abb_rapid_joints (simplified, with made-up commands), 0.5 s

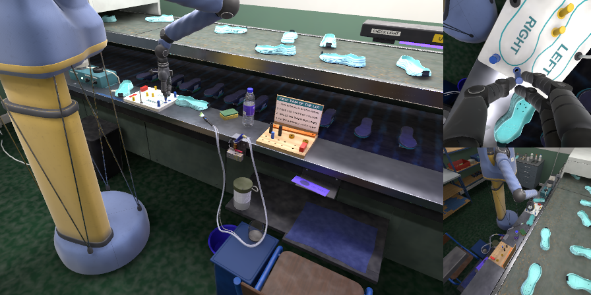R joints 68 53 -110 120 -58 -33 135, 513 -259 833, 9 4 -100, 96 26 9, 2, tips 0 -13 176, 15 17 178, -15 6 176. Torso joints 913. Base. Camera -1011 -1080 1562, 80 24 -55, 30 -96 1
MoveAbsJ [68.0,52.5,-109.6,120.2,-57.8,-33.1,134.9], v10, fine, tool0;
g_MoveTo 1.6;
Set_thumb [0.0,-12.8,176.2];
Set_index [15.2,17.0,177.5];
Set_middle [-15.2,5.5,176.1];
Set_torso [912.6];
Set_base [0.0,0.0,0.0];

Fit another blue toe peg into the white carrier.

MoveAbsJ [67.7,51.4,-109.8,119.8,-58.8,-33.9,136.2], v20, fine, tool0;
g_MoveTo 0.0;
Set_thumb [0.0,-6.8,173.7];
Set_index [15.2,8.4,174.7];
Set_middle [-15.2,5.2,175.9];
Set_base [0.0,-0.1,0.0];
